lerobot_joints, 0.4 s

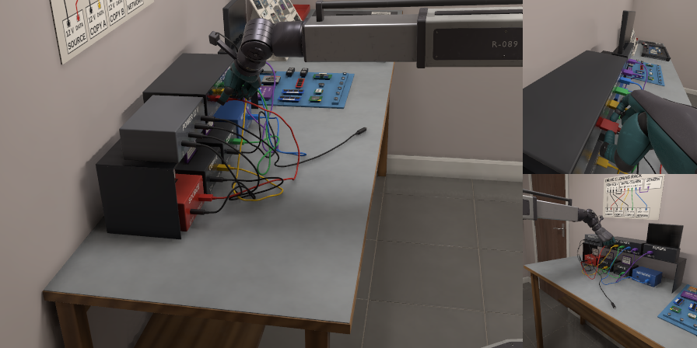R joints -10 87 201 -33 -62 109, 851 53 189, 48 22 -85, 20 -97 -14, 0, tips 15 34 104, 19 63 104, 7 32 69, -7 28 64, -17 31 56. Torso joints 697. Base. Camera 124 1388 777, 38 -80 -46, -91 -41 -4
{"j1.pos": -9.7, "j2.pos": 87.5, "j3.pos": 200.7, "j4.pos": -33.2, "j5.pos": -62.5, "j6.pos": 109.3, "grip.pos": 0, "thumb_x.pos": 14.9, "thumb_y.pos": 33.9, "thumb_z.pos": 103.9, "index_x.pos": 18.9, "index_y.pos": 63.3, "index_z.pos": 103.6, "middle_x.pos": 7.3, "middle_y.pos": 32.1, "middle_z.pos": 69.4, "ring_x.pos": -7.5, "ring_y.pos": 28.4, "ring_z.pos": 64.2, "little_x.pos": -16.7, "little_y.pos": 30.9, "little_z.pos": 56.2, "t1.pos": 696.6, "forward.pos": 0.0, "left.pos": 0.0, "turn_left.pos": 0.0}

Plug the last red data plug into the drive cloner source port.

{"j1.pos": -9.7, "j2.pos": 87.4, "j3.pos": 201.5, "j4.pos": -33.2, "j5.pos": -62.5, "j6.pos": 109.4, "grip.pos": 9, "thumb_x.pos": 17.1, "thumb_y.pos": 28.1, "thumb_z.pos": 104.1, "index_x.pos": 18.1, "index_y.pos": 69.4, "index_z.pos": 104.8, "middle_x.pos": 6.3, "middle_y.pos": 34.1, "middle_z.pos": 82.5, "ring_x.pos": -8.4, "ring_y.pos": 29.4, "ring_z.pos": 70.2, "little_x.pos": -16.7, "little_y.pos": 29.9, "little_z.pos": 63.2, "t1.pos": 696.5, "forward.pos": 0.0, "left.pos": 0.0, "turn_left.pos": 0.0}
